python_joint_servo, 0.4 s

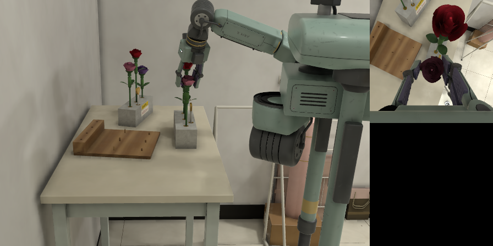R joints 113 109 -57 115 -81 100 67, 509 -359 227, 22 -37 -90, -86 -51 0, 47. Torso joints 607. Base. Camera 306 953 531, 15 -93 -32, -99 -16 2
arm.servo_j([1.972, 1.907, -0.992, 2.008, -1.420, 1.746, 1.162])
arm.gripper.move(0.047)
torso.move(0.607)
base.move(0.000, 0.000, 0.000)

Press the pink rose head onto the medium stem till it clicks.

arm.servo_j([1.973, 1.910, -0.996, 2.013, -1.426, 1.745, 1.166])
arm.gripper.move(0.062)
